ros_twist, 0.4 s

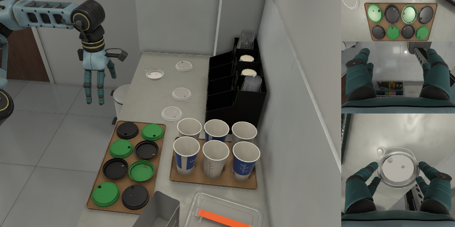R 355 -376 69, 1 -1 -100, -83 -56 0, 81, tips 19 -48 131, 19 49 132, -19 49 132, -19 -49 132. L 291 438 336, 0 0 -100, 0 -100 0, 112, tips 19 66 131, 19 -66 131, -19 -66 131, -19 66 131. Base. Camera 586 -231 855, -9 74 -67, 99 12 0

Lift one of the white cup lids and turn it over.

right_twist: {linear: {x: -0.026, y: 0.167, z: 0.193}, angular: {x: 0.00, y: 0.00, z: 0.00}}
right_gripper: {position: 0.066}
right_thumb: {thumb_x: 0.000, thumb_y: 0.000, thumb_z: 0.000}
right_index: {index_x: 0.000, index_y: 0.000, index_z: 0.000}
right_middle: {middle_x: 0.000, middle_y: 0.000, middle_z: 0.000}
right_ring: {ring_x: 0.000, ring_y: 0.000, ring_z: 0.000}
left_twist: {linear: {x: 0.000, y: 0.000, z: 0.000}, angular: {x: 0.00, y: 0.00, z: 0.00}}
left_gripper: {position: 0.112}
left_thumb: {thumb_x: 0.000, thumb_y: 0.000, thumb_z: 0.000}
left_index: {index_x: 0.000, index_y: 0.000, index_z: 0.000}
left_middle: {middle_x: 0.000, middle_y: 0.000, middle_z: 0.000}
left_ring: {ring_x: 0.000, ring_y: 0.000, ring_z: 0.000}
cmd_vel: {linear: {x: 0.000, y: 0.000}, angular: {z: 0.000}}
